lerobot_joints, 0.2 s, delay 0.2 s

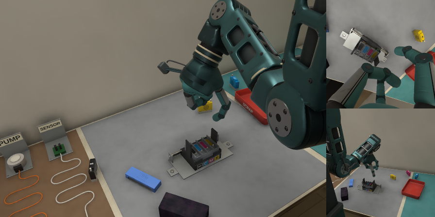R joints 12 -8 116 37 -112 76, 348 -1 129, 17 -7 -98, 19 -98 11, 59, tips 0 30 106, 37 21 153, -36 21 153. Torso joints 823. Base. Camera -112 287 541, 75 -31 -59, -43 -90 -7
{"j1.pos": 12.3, "j2.pos": -7.7, "j3.pos": 116.4, "j4.pos": 37.0, "j5.pos": -111.8, "j6.pos": 76.3, "grip.pos": 40, "thumb_x.pos": 0.0, "thumb_y.pos": 29.8, "thumb_z.pos": 105.6, "index_x.pos": 36.6, "index_y.pos": 21.1, "index_z.pos": 152.7, "middle_x.pos": -36.5, "middle_y.pos": 21.1, "middle_z.pos": 152.8, "t1.pos": 823.4, "forward.pos": 0.0, "left.pos": 0.0, "turn_left.pos": 0.0}

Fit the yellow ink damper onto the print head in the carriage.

{"j1.pos": 11.7, "j2.pos": -4.9, "j3.pos": 114.4, "j4.pos": 21.9, "j5.pos": -111.3, "j6.pos": 48.1, "grip.pos": 40, "thumb_x.pos": 0.0, "thumb_y.pos": 29.8, "thumb_z.pos": 106.4, "index_x.pos": 37.2, "index_y.pos": 21.2, "index_z.pos": 153.4, "middle_x.pos": -37.1, "middle_y.pos": 21.2, "middle_z.pos": 153.5, "t1.pos": 823.4, "forward.pos": -0.2, "left.pos": 0.0, "turn_left.pos": 0.0}
